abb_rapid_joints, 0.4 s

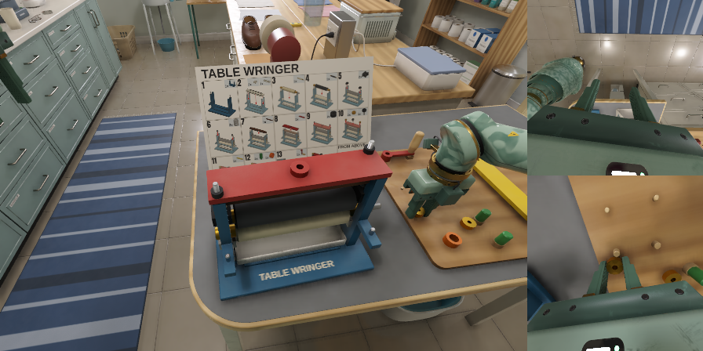R joints 97 43 -105 78 -115 87 -6, 573 -303 21, -1 -1 -100, 26 -96 0, 26. L joints 140 64 -117 83 -120 127 -116, 496 463 286, 0 1 -100, 100 5 0, 54. Torso joints 263. Base. Head 7 45. Camera 178 10 500, 70 8 -71, 12 -99 0
T_ROB_R: MoveAbsJ [96.8,43.3,-104.6,77.9,-114.6,86.7,-5.7], vmax, fine, tool0;
T_ROB_R: g_MoveTo 26.1;
T_ROB_L: MoveAbsJ [140.3,64.2,-117.1,82.7,-120.4,126.8,-116.3], vmax, fine, tool0;
T_ROB_L: g_MoveTo 53.7;
Set_torso [263.1];
Set_base [0.0,0.0,0.0];
Set_head [6.7,45.3];

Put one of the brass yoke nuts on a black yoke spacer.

T_ROB_R: MoveAbsJ [105.1,44.6,-106.0,80.9,-113.1,93.8,-19.6], vmax, fine, tool0;
T_ROB_R: g_MoveTo 16.4;
Set_base [0.0,0.1,0.0];
Set_head [6.8,45.3];
